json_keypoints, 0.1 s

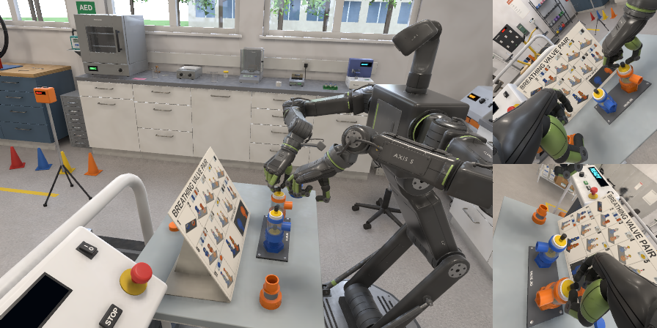R 452 49 150, 2 0 -100, 77 64 1, 7, tips 18 31 106, 19 62 108, 7 43 69, -10 42 60, -22 40 54. L 417 263 242, 0 0 -100, -91 42 1, 27, tips 16 -18 106, 17 -76 107, 6 -44 74, -10 -40 66, -22 -39 60. Base. Camera 648 983 692, -8 -90 -43, -100 8 3
{"right": {"points": [449.9, 49.3, 269.9, 441.5, 40.9, 149.7, 462.2, 58.1, 150.1], "thumb": [18.0, 31.0, 105.8], "index": [18.6, 62.5, 107.6], "middle": [6.7, 43.2, 68.6], "ring": [-10.4, 42.0, 59.8], "little": [-21.7, 40.4, 54.1]}, "left": {"points": [418.0, 262.3, 361.8, 396.2, 272.8, 241.9, 438.6, 252.9, 241.6], "thumb": [16.4, -17.9, 106.3], "index": [16.7, -75.9, 107.3], "middle": [6.3, -43.6, 73.9], "ring": [-10.0, -40.5, 65.9], "little": [-21.5, -39.4, 59.6]}, "base": [0.0, 0.0, 0.000]}

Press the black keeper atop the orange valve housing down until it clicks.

{"right": {"points": [451.1, 47.5, 279.8, 442.5, 39.0, 159.6, 463.4, 56.4, 160.0], "thumb": [18.0, 31.6, 105.8], "index": [17.5, 63.3, 107.6], "middle": [6.7, 43.2, 73.6], "ring": [-10.4, 41.2, 61.0], "little": [-21.7, 40.4, 57.1]}, "left": {"points": [418.1, 262.4, 361.8, 396.1, 272.9, 242.0, 438.6, 253.0, 241.6], "index": [16.9, -75.6, 107.2], "middle": [6.3, -43.8, 73.6], "ring": [-10.3, -39.9, 65.7], "little": [-21.3, -39.4, 59.7]}, "base": [0.1, 0.0, 0.000]}
